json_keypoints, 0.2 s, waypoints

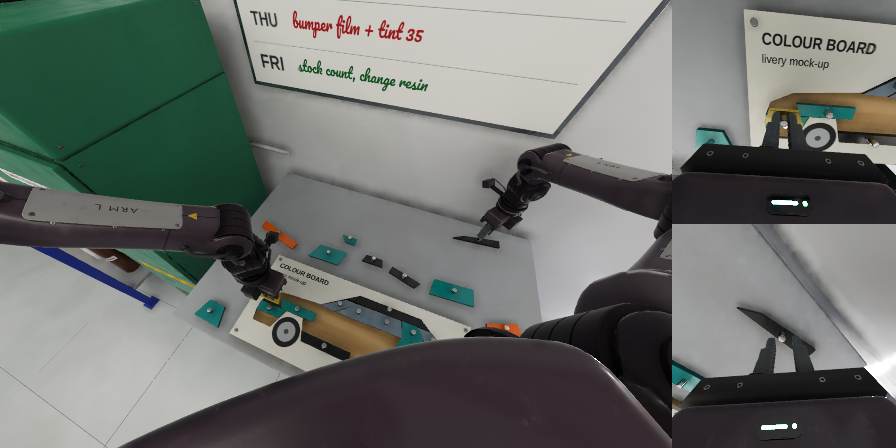R 402 -613 38, 0 0 -100, 22 -98 0, 24. L 388 83 57, 0 0 -100, -63 -78 0, 11. Base. Camera 128 -25 647, 58 -17 -79, -28 -96 0
{"right": {"points": [402.0, -613.4, 157.9, 397.0, -591.9, 38.0, 406.6, -634.3, 37.8]}, "left": {"points": [388.5, 83.2, 177.5, 378.6, 70.8, 57.5, 397.7, 94.5, 57.4]}, "base": [0.0, 0.0, 0.000]}

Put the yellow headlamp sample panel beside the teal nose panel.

{"right": {"points": [401.9, -611.5, 158.8, 396.9, -590.0, 38.9, 406.5, -632.5, 38.7]}, "left": {"points": [388.2, 84.8, 176.9, 381.6, 76.4, 57.0, 394.2, 92.0, 56.9]}}
